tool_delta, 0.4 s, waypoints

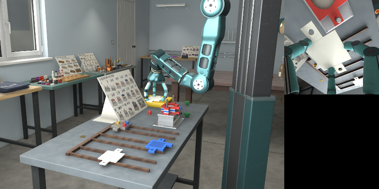R 78 346 1444, 0 100 -1, 8 -1 -100, 82, tips 0 -57 152, 34 20 152, -45 26 152. Base. Camera 1316, 0 22 98, 100 -1 0

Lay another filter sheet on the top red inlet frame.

R603426493501500497485t500529495i469486488m537483489 B500500500
